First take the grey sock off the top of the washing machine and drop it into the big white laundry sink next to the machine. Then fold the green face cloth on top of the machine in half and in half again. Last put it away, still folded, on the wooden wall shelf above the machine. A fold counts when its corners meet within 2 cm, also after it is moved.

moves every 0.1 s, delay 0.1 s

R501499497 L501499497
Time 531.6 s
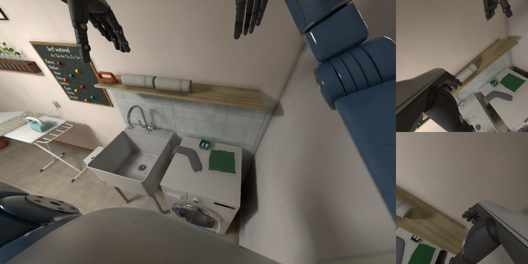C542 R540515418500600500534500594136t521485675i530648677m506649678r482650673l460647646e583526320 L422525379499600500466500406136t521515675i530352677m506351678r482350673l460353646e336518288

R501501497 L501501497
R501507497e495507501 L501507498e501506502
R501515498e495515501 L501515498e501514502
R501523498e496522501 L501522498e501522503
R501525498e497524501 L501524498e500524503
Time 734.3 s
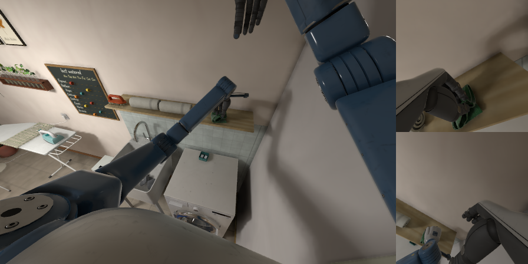C542 R539515417500600500534500594136t521484675i530648677m506649678r482650673l460647646e582526319 L539632443500600500492500400000t522446677i532424679m506427678r482430672l461427655e455618350

L501509497498500501500
L501508497498500500500
L501508497498500500500
L501506498498500500500t503465485i496520492
L501503498t502476490i497511495m500503497r500494501l499494500
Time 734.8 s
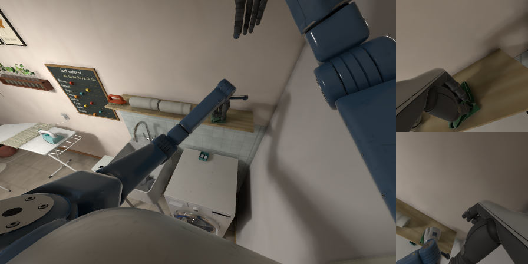C542 R539514417500600500534500594136t521484675i530648677m506649678r482650673l460647646e582526319 L540637442499600497492497400000t522446677i532424679m506427678r482430672l461427655e456619350

L501502498t500498497i499495498m500489499r500491500l497485501
L501500497499500500500t500513500i500481501m500487500r500474502l499479500
L500499496497500500500t500517500i500485499m500484500r500480501l501484499
L500498496496500500500t500517501i500485500m500483501r500487500l502491499e504488507
L500499496496500501500t500506500i500490499m500486500l501495500e501485509
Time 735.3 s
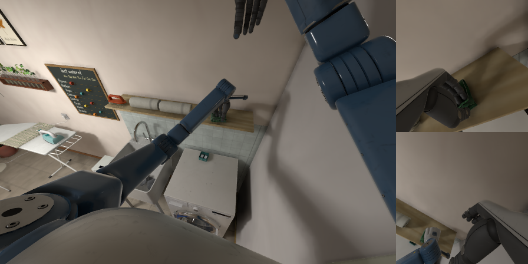C542 R539514417500600500534500594136t521484675i530648677m506649678r482650673l460647646e582526320 L540638441500600493492493401027t521459676i530409678m506411677r482406674l460406655e456619350

L500498497496500501500m500490501r500499499e501484509
L500498497496500500500l500499500e502486508
L500498496496500500500t500499500e502487507
L500498496496500500500i500500501m500499501e503487507
L500498495496500500500i500502501m500501501e503486507
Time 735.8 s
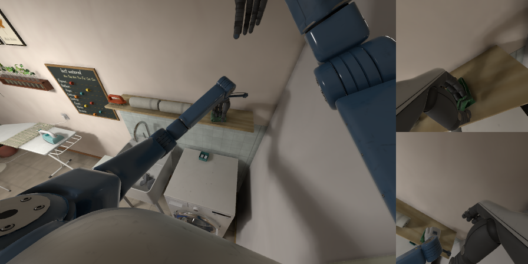C542 R539515417500600500534500594136t521484675i530648677m506649678r482650673l460647646e582526320 L540637440499599487492487401040t522462676i530400677m506400678r482405673l461402655e455613353

L500499495496500501500i499503500m500503500e503487506
Li499504500m500503500
Li500503500m500503500
Li500503500m500503500
Lm500503501
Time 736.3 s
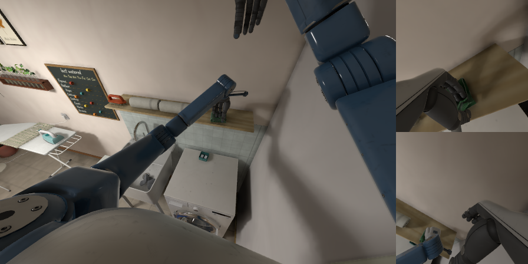C542 R539514417500600500534500594136t521484675i530648677m506649678r482650673l460647646e582526319 L539637439498598483492483402037t522461676i529404678m506403678r482405673l461402655e454609355

Li500502500
hold
L501498498m500501500
L501493498
L501487498m500501499
L501483498
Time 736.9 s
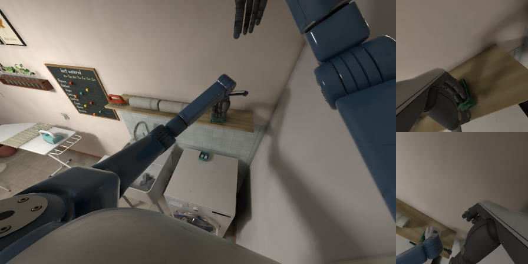C542 R539514417500600500534500594136t521484675i530648677m506649678r482650673l460647646e582526319 L539636439498598483492482402034t522461676i530407678m506406679r482405673l461402655e454609355

L501482498i500499500m500500499
L500481497m500499500
L499479496
L498478494
L496477493
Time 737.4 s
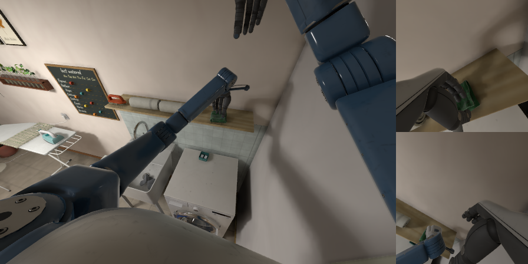C542 R539514417500600500534500594136t521484675i530648677m506649678r482650673l460647646e582526319 L539627439498598483492483402034t522461676i530406678m506406678r482405673l461402655e455606357

L496478493
L497480493
L499488495
L501495496499500500500
hold
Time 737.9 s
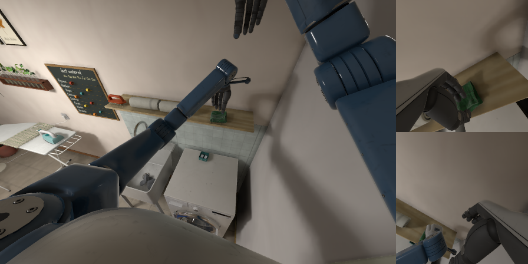C542 R539514417500600500534500594136t521484675i530648677m506649678r482650673l460647646e582526319 L537618437498599483492483402034t522461676i530406678m506406678r482405673l461402655e454603358

hold
hold
Lt517492500i501486502m500494502
L500498498t551470491i503447497m499467507r499484503l499495500
Lt569444470i506421482m500421498r496447501l492475498
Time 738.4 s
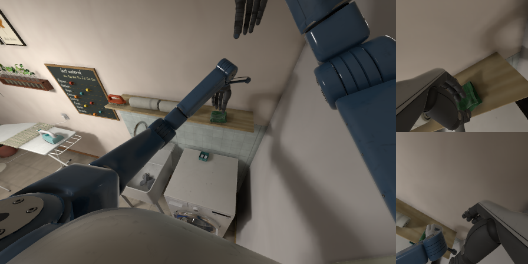C542 R539514417500600500534500594136t521484675i530648677m506649678r482650673l460647646e581526319 L537618436498598482492482402035t526460677i530403679m506405678r482405673l461402655e454602358

Lt552425448i507415462m500401477r494411481l486448486
Lt505420438i504449469m501419462r495417468l486440474
Lt483444455i502478482m501458470r498452472l491457474
Lt485475480i501492491m501483484r499483486l497477481
Lt492494496i501494493r499491490l499489489
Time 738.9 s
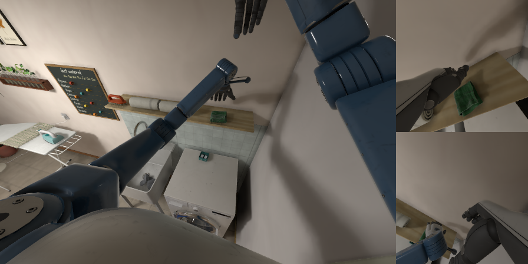C542 R539514417500600500534500594136t521484675i530648677m506649678r482650673l460647646e582526319 L537618436498598482492482402042t587358609i537303645m506288651r476303648l445337632e454602358

L501500497501500500500t497500501r499494493
L501504494504500500500
L500509491507500500500r500499499
L500515486511500500500
L500520483515501500500
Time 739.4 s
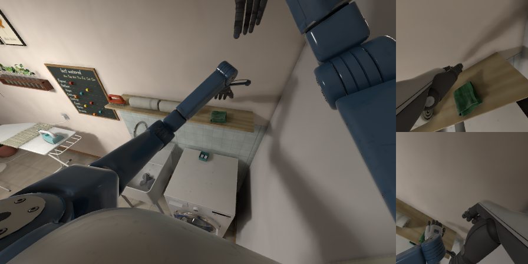C542 R539514417500600500534500594136t521484675i530648677m506649678r482650673l460647646e581526319 L537620435498599487492487401042t579353605i538297638m506282645r475294638l444326621e452606357

L500523481517501500500e476528487
L500525480517501500500
L500526481517501500500
L501527481517501499500
L501527481517501499500
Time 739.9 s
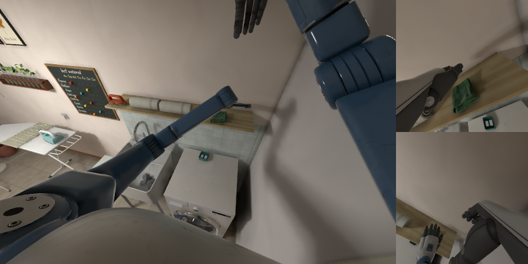C542 R539514417500600500534500594136t521484675i530648677m506649678r482650673l460647646e582526320 L537632429498598518491517402042t579353605i538297638m506282645r475294638l444326621e439621350

L500527481517501500500
L500527481517501500500
L500527482517501500500e484519482
L500524484515500500500e488515485
L501520488512500500500
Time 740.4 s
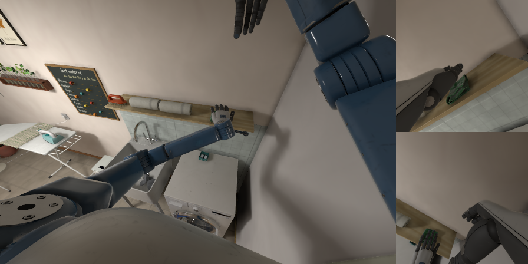C542 R539514417500600500534500594136t521484675i530648677m506649678r482650673l460647646e582526320 L536645421500588547490547412042t579353605i538297638m506282645r475294638l444326621e427634339

L501518493507501500500
L501517495503501500500
L500516497
L501514498
L501508498
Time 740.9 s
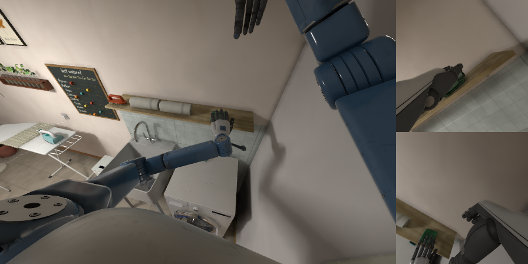C542 R539514417500600500534500594136t521484675i530648677m506649678r482650673l460647646e582526320 L537654419500581558490558419042t579353605i538297638m506282645r475294638l444326621e424639334

hold
hold
hold
hold
L502499497499500499500
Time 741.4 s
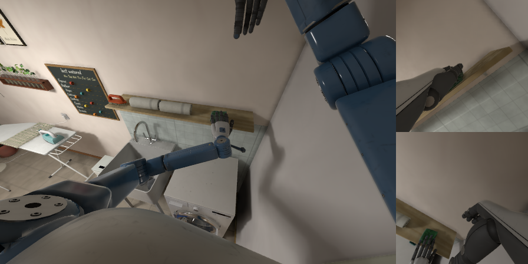C542 R539514417500600500534500594136t521484675i530648677m506649678r482650673l460647646e582526320 L537657419500582558490557419042t579353605i538297638m506282645r475294638l444326621e424640333

L503500496497499497500
L504500495496499496500
L503501495497500497500
L502503497
L501504498e502498501
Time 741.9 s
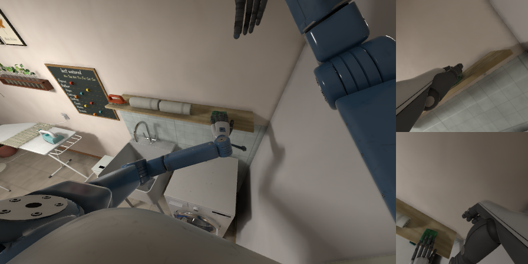C542 R539514417500600500534500594136t521484675i530648677m506649678r482650673l460647646e582526320 L538657417504584554493554416042t579353605i538297638m506282645r475294638l444326621e425641332

L501504498e502498502
L500504498
L500506498
L501505499
L501505498
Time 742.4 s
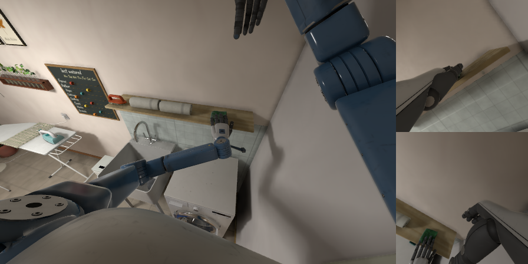C542 R539515417500600500534500594136t521484675i530648677m506649678r482650673l460647646e582526320 L538661417504584554493554416042t579353605i538297638m506282645r475294638l444326621e424641332

L501504498
L500504498
L501504498
L501505498
L501505498
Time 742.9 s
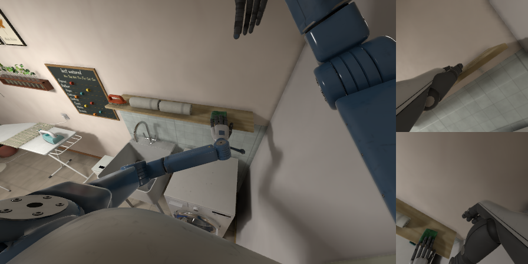C542 R539514417500600500534500594136t521484675i530648677m506649678r482650673l460647646e582526320 L538664417504584554493554416042t579353605i538297638m506282645r475294638l444326621e424642331

L500505498
L500506498
L501506498
L501505498m500501500
hold
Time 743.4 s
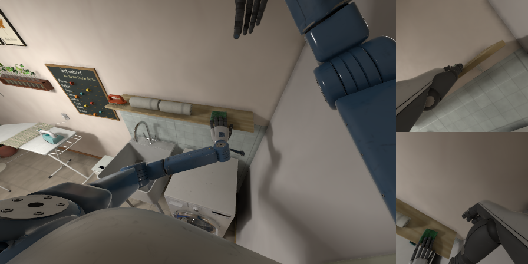C542 R539515417500600500534500594136t521484675i530648677m506649678r482650673l460647646e582526320 L538666418504584555493555417043t579353605i538295636m506281644r475293637l444326621e424643330

L501502498499500500500i500502503m500502502r500502502
hold
L500501498i500503504m500502503r500503503
L500495498i500504504m500503504
L501487498i500504504r500503503e504493508
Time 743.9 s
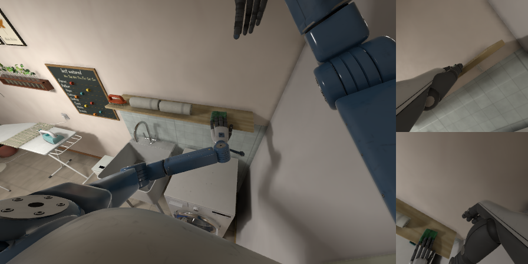C542 R539515417500600500534500594136t521484675i530648677m506649678r482650673l460647646e582526320 L538667418504583555493556417044t579353605i538295636m506281643r475293637l444326621e424643329

L501480499e504491510
L501477499498500500500r500501502e505492510
L500476497i500499499m500499499r500499499e504494508
L499476494i500498498e504494507
L498475488497500500500e503493507
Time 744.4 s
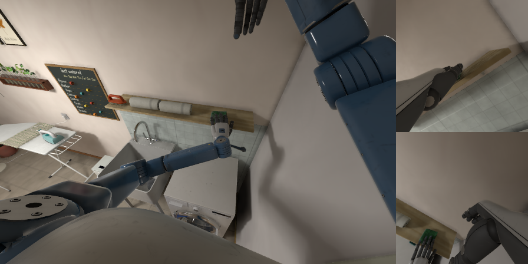C542 R539514417500600500534500594136t521484675i530648677m506649678r482650673l460647646e582526320 L538658417504584554493554416041t579353605i538298639m506283646r475296640l444326621e424640332

L495474482494499500500m500499499r500499499e503493507
L492471475491500501500e503493507
L490470469488500502500e504493508
L489468465487500502500e506492509
L489468463487500502500e509492509
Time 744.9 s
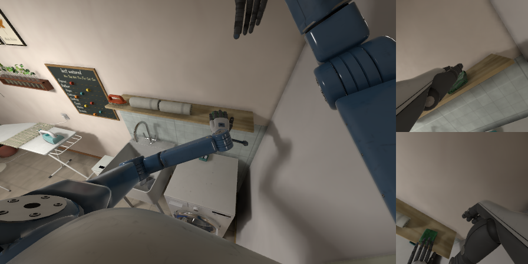C542 R539514417500600500534500594136t521484675i530648677m506649678r482650673l460647646e582526320 L534645407504590544493544410042t579353605i538297638m506282645r475294638l444326621e423638335

L489469464487500502500e511492509
L490471465487500502500e514493509
L491475470489500502500e514493508
L494480477492500502500
L497488487495500502500
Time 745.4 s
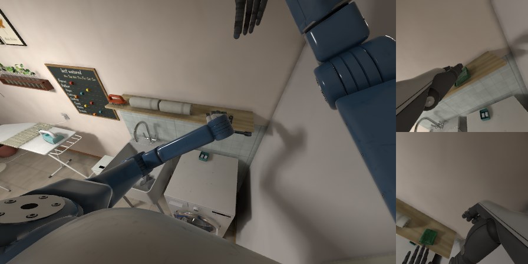C542 R539514417500600500534500594136t521484675i530648677m506649678r482650673l460647646e582526320 L528631390503597524492524403042t579353605i538297638m506282645r475294638l444326621e427635338

L499495494
hold
L501499498
hold
hold
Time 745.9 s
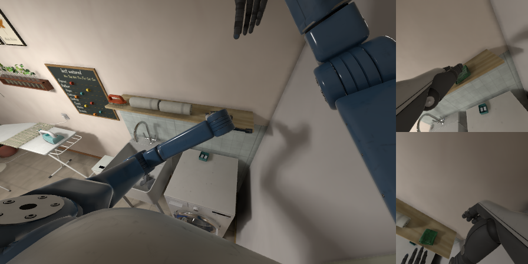C542 R539515417500600500534500594136t521484675i530648677m506649678r482650673l460647646e582526320 L527629386502598520492520402042t579353605i538297638m506282645r475294638l444326621e429634339

hold
hold
hold
hold
hold
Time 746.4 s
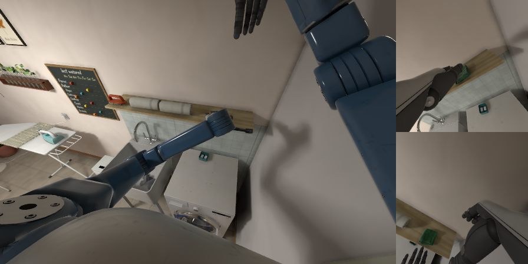C542 R539514417500600500534500594136t521484675i530648677m506649678r482650673l460647646e582526320 L527629386502598520492520402042t579353605i538297638m506282645r475294638l444326621e429634339

hold
hold
hold
hold
hold
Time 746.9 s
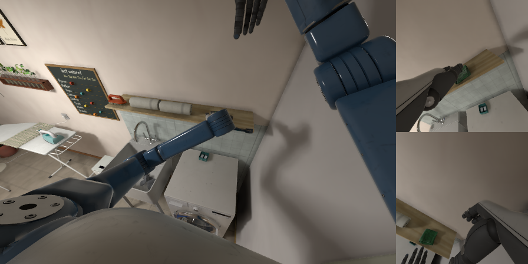C542 R539515417500600500534500594136t521484675i530648677m506649678r482650673l460647646e582526320 L527629386502598520492520402042t579353605i538297638m506282645r475294638l444326621e429634339

done
